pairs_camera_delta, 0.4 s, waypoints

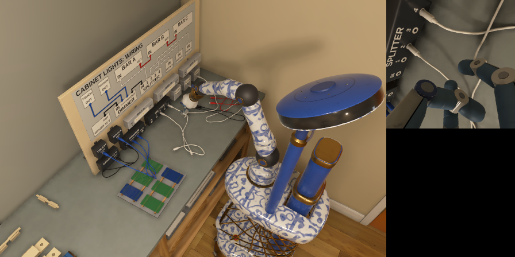R -60 -115 1761, -42 35 83, 72 69 7, 29, tips 0 29 103, 17 10 147, -16 10 147. Base. Camera 1360, 0 -65 -76

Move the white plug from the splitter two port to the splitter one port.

position x=-78 y=+22 z=+26 rotation rx=+0.5 ry=-0.6 rz=+1.3 grip=-1 thumb thumb_x=+0 thumb_y=+0 thumb_z=+0 index index_x=+0 index_y=+1 index_z=+0 middle middle_x=+0 middle_y=+0 middle_z=-1 | base forward=+0 left=+0 turn_left=+0.0
